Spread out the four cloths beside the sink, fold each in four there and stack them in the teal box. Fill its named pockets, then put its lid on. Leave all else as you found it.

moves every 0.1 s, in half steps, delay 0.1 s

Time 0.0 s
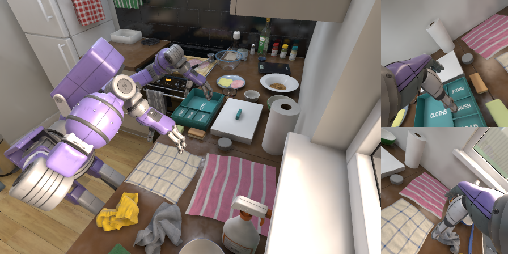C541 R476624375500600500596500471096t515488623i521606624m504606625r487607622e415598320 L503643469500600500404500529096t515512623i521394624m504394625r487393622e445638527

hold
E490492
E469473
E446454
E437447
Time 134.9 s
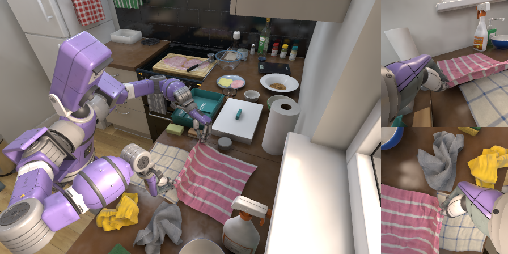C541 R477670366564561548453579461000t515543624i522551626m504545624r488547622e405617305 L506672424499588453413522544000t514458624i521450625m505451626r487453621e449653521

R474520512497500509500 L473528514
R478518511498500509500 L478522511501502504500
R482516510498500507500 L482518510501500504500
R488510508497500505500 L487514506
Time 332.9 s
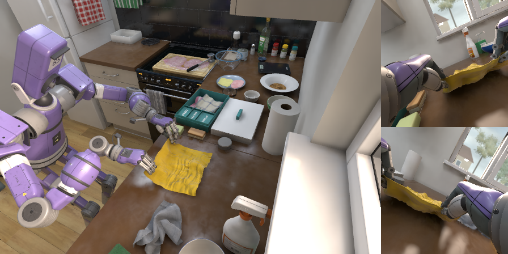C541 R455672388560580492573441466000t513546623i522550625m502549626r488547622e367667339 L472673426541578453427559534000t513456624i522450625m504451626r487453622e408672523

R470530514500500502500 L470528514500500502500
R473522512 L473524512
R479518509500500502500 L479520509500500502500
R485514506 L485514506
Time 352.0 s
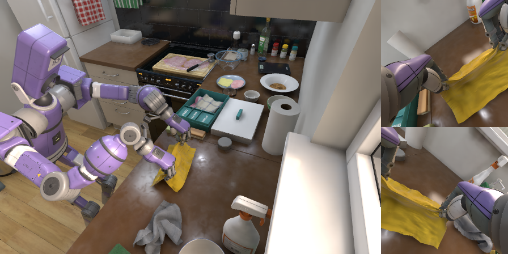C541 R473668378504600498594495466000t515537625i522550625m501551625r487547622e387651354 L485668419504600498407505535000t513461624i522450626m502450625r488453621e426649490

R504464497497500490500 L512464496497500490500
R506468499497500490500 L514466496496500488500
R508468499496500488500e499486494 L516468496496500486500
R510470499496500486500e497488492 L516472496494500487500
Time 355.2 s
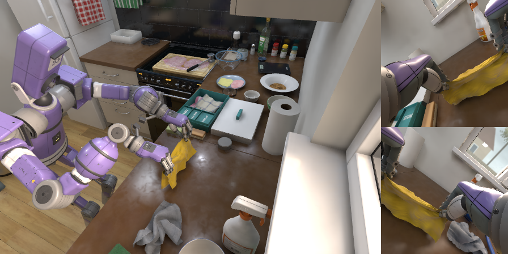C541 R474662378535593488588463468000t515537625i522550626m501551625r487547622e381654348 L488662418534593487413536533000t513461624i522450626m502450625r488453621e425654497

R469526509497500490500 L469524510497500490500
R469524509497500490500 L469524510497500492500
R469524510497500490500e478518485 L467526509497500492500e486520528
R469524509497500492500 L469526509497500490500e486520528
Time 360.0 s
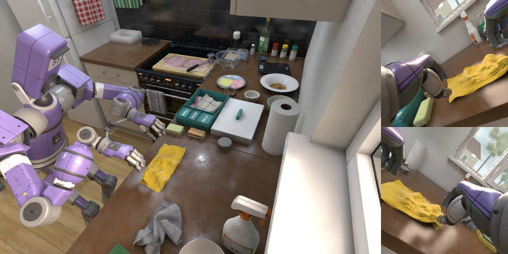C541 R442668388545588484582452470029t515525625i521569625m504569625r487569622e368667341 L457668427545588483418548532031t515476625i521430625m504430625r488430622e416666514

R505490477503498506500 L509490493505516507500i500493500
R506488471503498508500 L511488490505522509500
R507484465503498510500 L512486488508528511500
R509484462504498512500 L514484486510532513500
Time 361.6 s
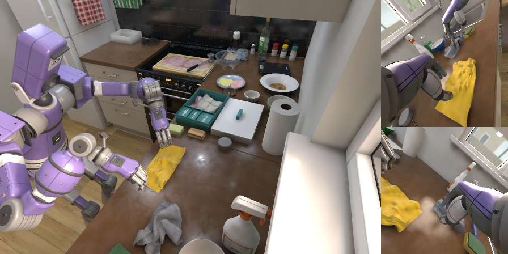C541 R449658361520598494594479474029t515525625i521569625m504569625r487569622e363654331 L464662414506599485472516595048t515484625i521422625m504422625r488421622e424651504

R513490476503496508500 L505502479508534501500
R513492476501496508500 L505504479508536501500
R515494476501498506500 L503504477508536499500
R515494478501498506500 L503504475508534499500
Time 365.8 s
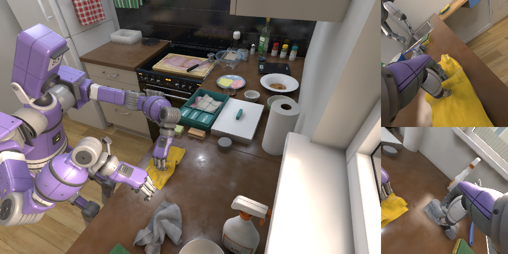C541 R455654350509600498598491480029t515525625i521569625m504569625r487569622e368648333 L463683402502600499535501594025t515476625i521435625m504436625r488437622e425650476

Lt500493500i500505500m500505500r500506500
Lt500493499i500505500m500505500r500506500
Lt500492499i500505500m500505500r500506499
Li500506500m500506500r500506499
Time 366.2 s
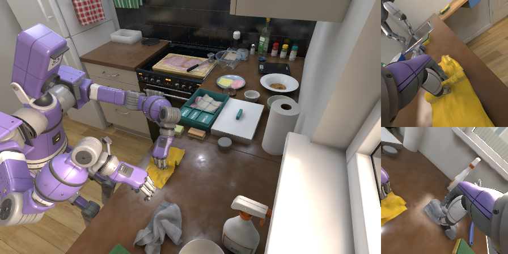C541 R455654350509600498598491480029t515525625i521569625m504569625r487569622e368648333 L463683402502600499535501594014t515470625i521441626m504442626r488444622e425650476

Lt500495500i500506500m500506500r500506500
Lt500495500i500506500m500506500r500505500
L500506502t500494500i500507499m500506500
Lt500493499i500507498m500506499
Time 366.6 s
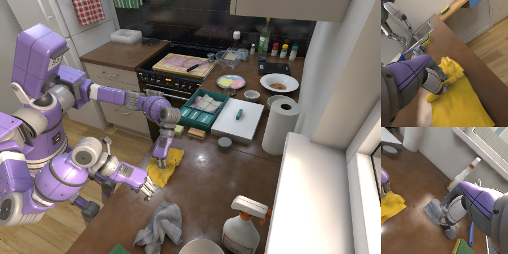C541 R455654350509600498598491480029t515525625i521569625m504569625r487569622e368648333 L463683401501600498535501594002t515465625i521447626m504449626r487452622e425650476

Lt501488497i499508498m500504498
Lt503473489i498516493m501509495
Lt505460480i497524489m501512493
Lt506457477i496524487m501514492
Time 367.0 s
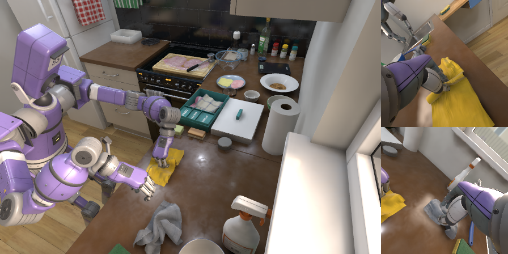C541 R455654350509600498598491480029t515525625i521569625m504569625r487569622e368648333 L463683401502600498535501594000t515465625i522450626m504450626r488453621e425650476

Li494521489m500514492
Li496523488
hold
hold
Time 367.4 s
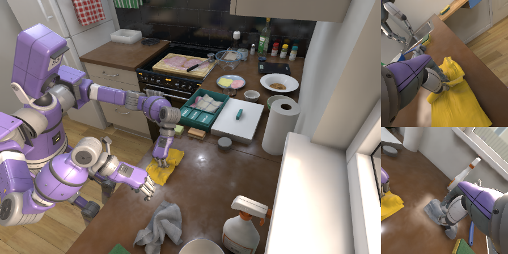C541 R455654350509600498598491480029t515525625i521569625m504569625r487569622e368648333 L463683402501600498535501594000t513463625i521450625m504450626r488453621e425650476

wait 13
L502502502
L502494502
L502484500
L500474500
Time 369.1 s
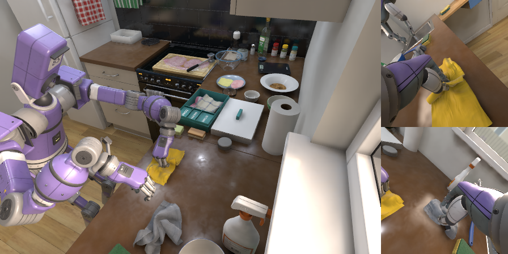C541 R455654350509600498598491480029t515525625i521569625m504569625r487569622e368648333 L463682402501600499535501594000t512462625i521450625m503450626r488453621e426650476

L498466500
L500462500498500500500
L500462498
L499462496
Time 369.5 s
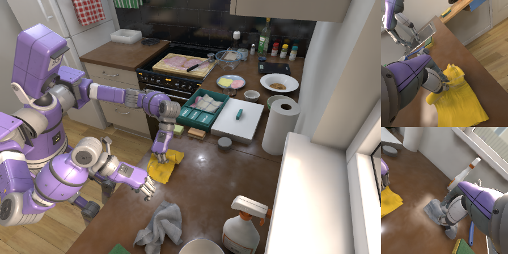C541 R455654350509600498598491480029t515525625i521569625m504569625r487569622e368648333 L463675402501600498535502594000t512462625i521450626m503450626r488453621e426646476

L499462494498500500500
L497464492
L497464490496500503500
L496464488496500503500
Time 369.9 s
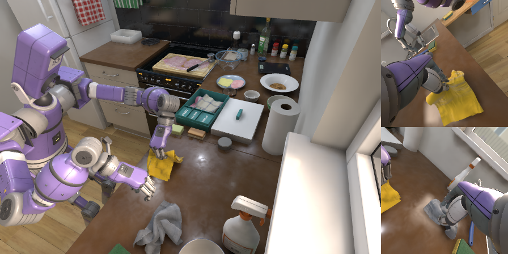C541 R455654350509600498598491480029t515525625i521569625m504569625r487569622e368648333 L462667400501600496535503593000t512462625i521450626m503450626r488453621e426642474

L496466486496500501500
L496468486494500501500
L496470484494500503500
L495472482492500503500
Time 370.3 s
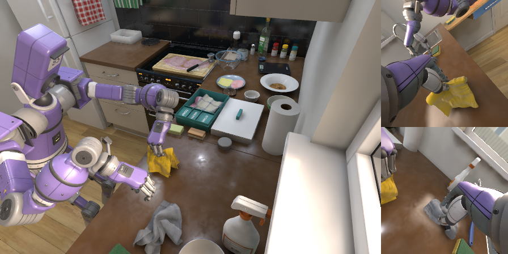C541 R455654350509600498598491480029t515525625i521569625m504569625r487569622e368648333 L461660397499600493535507593000t512462625i521450626m503450626r488453621e426639472

L495478482492500503500
L496484486492500503500
L497488490
L499492494496500501500
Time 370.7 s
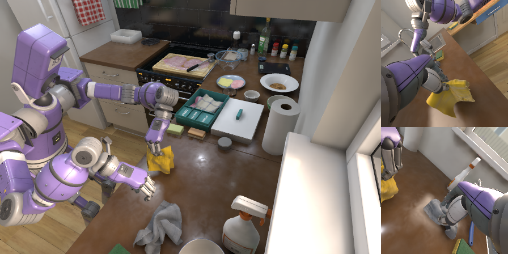C541 R455654350509600498598491480029t515525625i521569625m504569625r487569622e368648333 L460655394497599487535513593000t512462625i521450626m503450626r488453621e426636469

L499496496
hold
hold
L500500500
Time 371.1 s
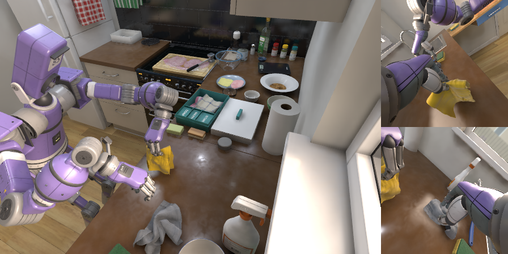C541 R455654350509600498598491480029t515525625i521569625m504569625r487569622e368648333 L460654393497599486535514593000t512462625i521450626m503450626r488453621e426636469

hold
hold
hold
hold
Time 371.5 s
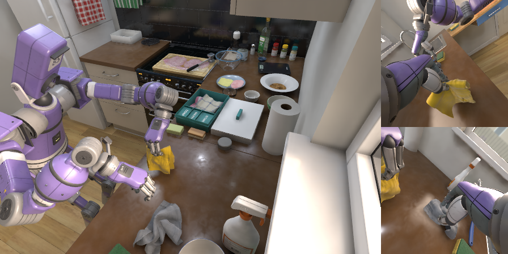C541 R455654350509600498598491480029t515525625i521569625m504569625r487569622e368648333 L460654393497599486535514593000t512462625i521450626m503450626r488453621e426636469

hold
hold
hold
hold
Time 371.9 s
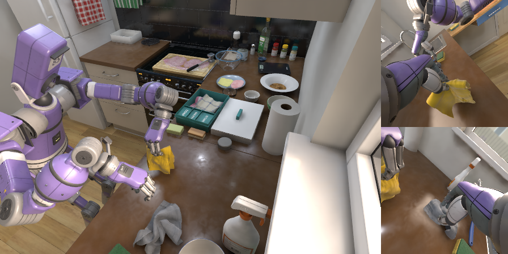C541 R455654350509600498598491480029t515525625i521569625m504569625r487569622e368648333 L460654393497599486535514593000t512462625i521450626m503450626r488453621e426636469

L501506504496500503500
L503512508490500503500
L506518513483500507500
L507522517479500509500e503538536
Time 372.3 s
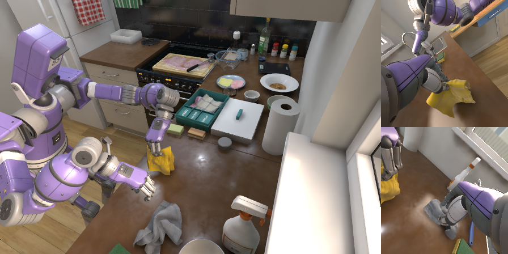C541 R455654350509600498598491480029t515525625i521569625m504569625r487569622e368648333 L461656394495598481535519592000t512462625i521450625m503450626r488453621e426639470

L507526523481500507500
L510524527485500506500
L510522531487500506500
L513520534491500505500
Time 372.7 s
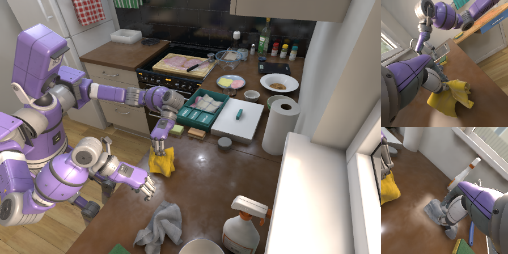C541 R455654350509600498598491480029t515525625i521569625m504569625r487569622e368648333 L462661398490594469534533588000t512462625i521450625m503450626r488453621e426646478

L511518535494500503500
L511520535496500501500
L511520533
L510522531
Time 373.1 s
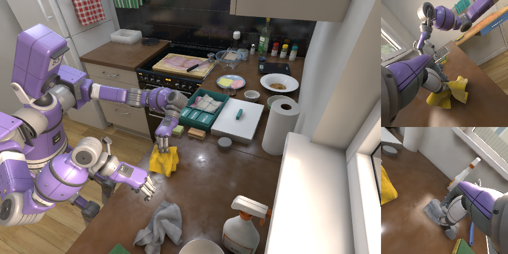C541 R455654350509600498598491480029t515525625i521569625m504569625r487569622e368648333 L465665406488593464533538587000t512462625i521450625m503450626r488453621e426651483

L510524529
L510526529
L510524529
L510524529
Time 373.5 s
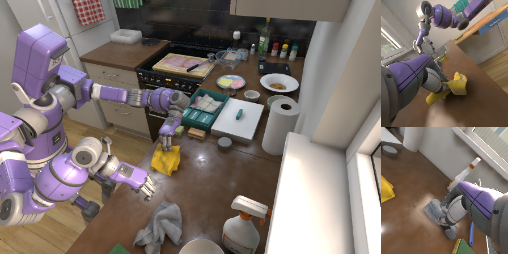C541 R455654350509600498598491480029t515525625i521569625m504569625r487569622e368648333 L467670412488593464533538587000t512462625i521450625m503450626r488453621e425654487

L510526529
L510526529502500500500
L510524527504500499500
L509522523504500499500
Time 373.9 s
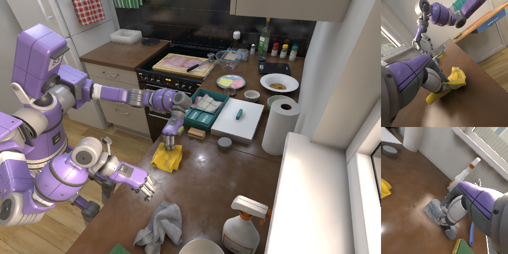C541 R455654350509600498598491480029t515525625i521569625m504569625r487569622e368648333 L469676419489593465533537587000t512462625i521450625m503450626r488453621e425656490

L507520519504500499500
L506516515
L504512512502500500500
L503508508
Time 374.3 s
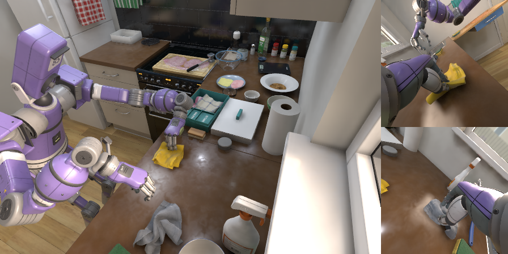C541 R455654350509600498598491480029t515525625i521569625m504569625r487569622e368648333 L471680422489594467533535588000t512462625i521450625m503450626r488453621e424657491

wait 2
L500500500
hold
Lt508460479i497524488m502513493
Lt506473487i499512494m501504496r499493501
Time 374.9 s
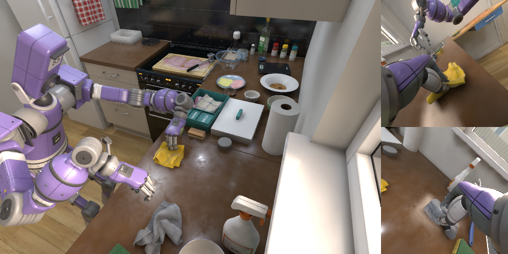C541 R455654350509600498598491480029t515525625i521569625m504569625r487569622e368648333 L471680423489594467533535588000t512462625i521450625m503450626r488453621e424657492

Lt503498497i500492500m500487500r499483501
Lt502517500i500479501m500477500r499473502
Lt502523501i499479500m501480500r500482500
Lt501522501i499480499m501485499r501491499
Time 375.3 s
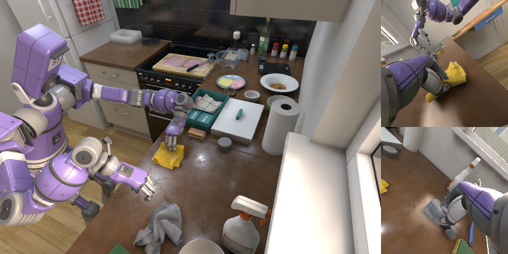C541 R455654350509600498598491480029t515525625i521569625m504569625r487569622e368648333 L471680423489594467533535588017t515468624i522438626m504434626r486432623e424657492

Lt500509500i499491499m500494499r501495498
Lt500502500
Lt500499500
Lr500499500
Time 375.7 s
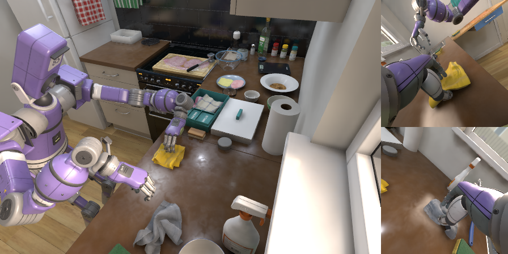C541 R455654350509600498598491480029t515525625i521569625m504569625r487569622e368648333 L471680423489594467533535588043t515483624i521424625m504425625r487424621e424657492

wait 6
L501496504502500498500t500503500i500497500m500497500r500497500
L503490508506500497500
L503484510508500497500
L503480510510500497500
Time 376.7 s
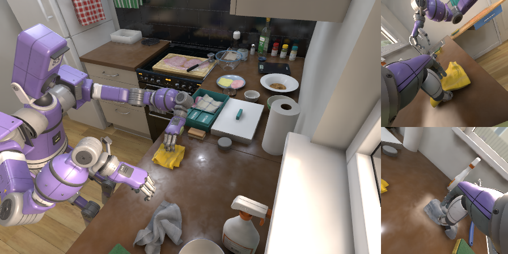C541 R455654350509600498598491480029t515525625i521569625m504569625r487569622e368648333 L471679424490595470534532589047t515484624i521422625m504422625r487422621e425656492

L503476508512500496500e505474505
L501472504513500494500
L500470498513500494500
L497472494514500496500
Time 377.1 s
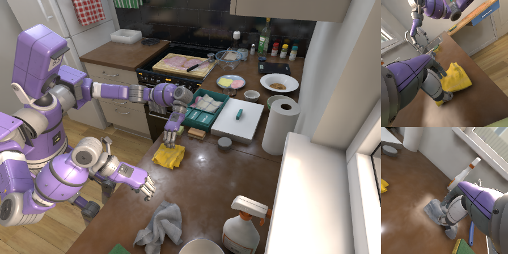C541 R455654350509600498598491480029t515525625i521569625m504569625r487569622e368648333 L472674426494597478535523591048t515485624i521422625m504422625r487421621e426651493

L497476492512500496500
L497478490510500497500
L497484492508500497500
L499490494506500497500
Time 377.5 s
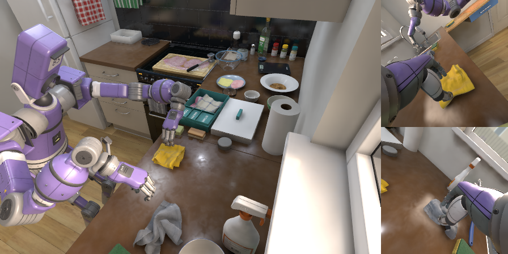C541 R455654350509600498598491480029t515525625i521569625m504569625r487569622e368648333 L471669425496599486535514593048t515485624i521422625m504422625r487421621e427646491

L499496496
hold
hold
L500504502
L501508504500498500500
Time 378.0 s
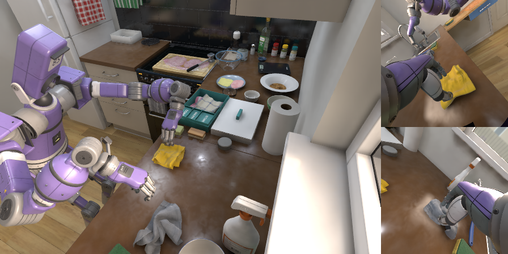C541 R455654350509600498598491480029t515525625i521569625m504569625r487569622e368648333 L471668424497599488535512593048t515485624i521422625m504422625r487421621e427645490

L501514506500496500500
L501520506500496500500
L501526506
L503528504500498500500
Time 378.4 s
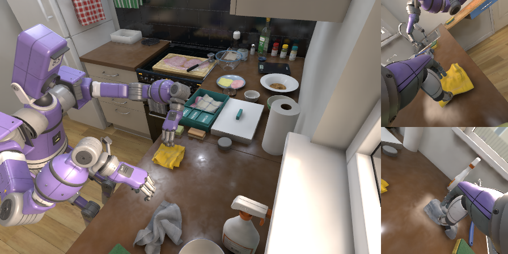C541 R455654350509600498598491480029t515525625i521569625m504569625r487569622e368648333 L471671425498599488533512593048t515485624i521422625m504422625r487421621e427647491

L503530504
L500528502498498500500
L500526500
L500526498498500500500
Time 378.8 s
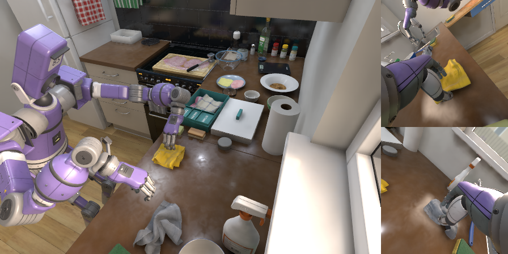C541 R455654350509600498598491480029t515525625i521569625m504569625r487569622e368648333 L472677426498599487532513594048t515485624i521422625m504422625r487421621e426651493

L499520496
L497514494
L497508494
L499506494
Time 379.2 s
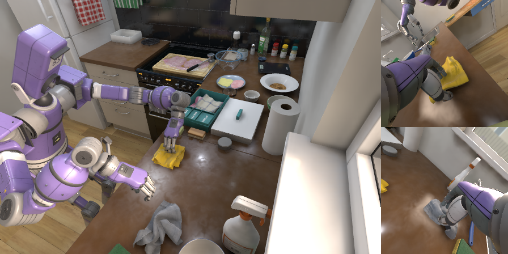C541 R455654350509600498598491480029t515525625i521569625m504569625r487569622e368648333 L471681425498599487532514594048t515485624i521422625m504422625r487421621e425653493

L499504496
hold
hold
hold
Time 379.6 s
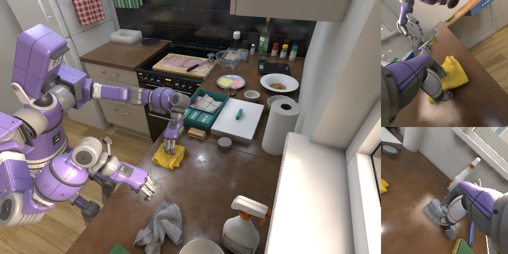C541 R455654350509600498598491480029t515525625i521569625m504569625r487569622e368648333 L471682424498599487532513594048t515485624i521422625m504422625r487421621e425654492

Lt500494500i500505500m500505500r500505500
hold
Lr500505500
Lt500496500i500504500m500504500r500505500
Lt500496500i500504500m500504500r500505500
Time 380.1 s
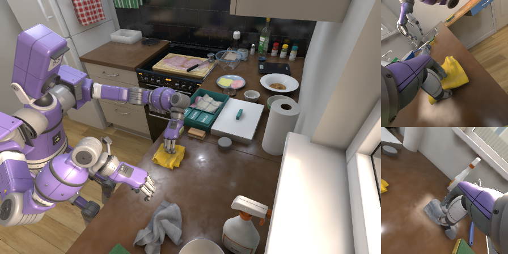C541 R455654350509600498598491480029t515525625i521569625m504569625r487569622e368648333 L471682424498599487532513594038t515479624i521426625m504427625r487427621e425654492

Li500504500m500504500r500505500
Lt499496500i500504500m500504500r500505500
Lt499496500i500504500m500504500r500505500
Lt500496500i500504500m500504500r500505500
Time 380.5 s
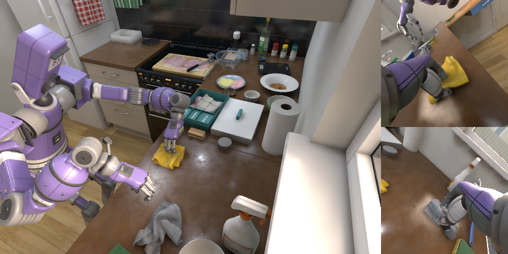C541 R455654350509600498598491480029t515525625i521569625m504569625r487569622e368648333 L471682424498599487532513594028t515475624i521431625m504432625r487433621e425654492

Lt500496500i500504500m500504500r500505500
Lt500496500i500504500m500504500r500505500
Lt500496500i500504500m500504500r500505500
Lt500496500i500504500m500504500r500505500
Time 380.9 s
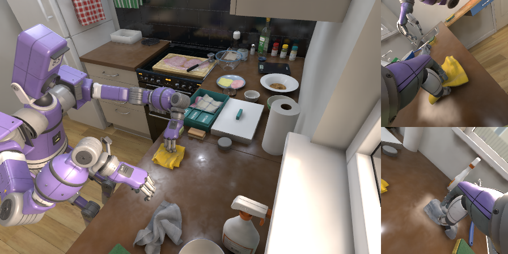C541 R455654350509600498598491480029t515525625i521569625m504569625r487569622e368648333 L471682424498599487532513594018t515470624i521436625m504437625r487439621e425654492

Lt500496500i500504500m500504500r500505500
Lt500496500i500505500m500504500r500505500
Lt500496500i500505500m500505500r500505500
Lt500495500i500505500m500505500r500505500
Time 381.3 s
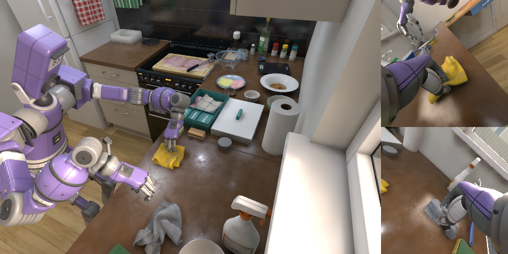C541 R455654350509600498598491480029t515525625i521569625m504569625r487569622e368648333 L471682424498599487532513594009t515465624i521442625m504442625r487446622e425654492

Lt500495500i500505500m500505500r500505500
Lt500495500i500505500m500505500r500505500
Lt500495500i500506500m500505500
Lt500493500i500507499m500505500
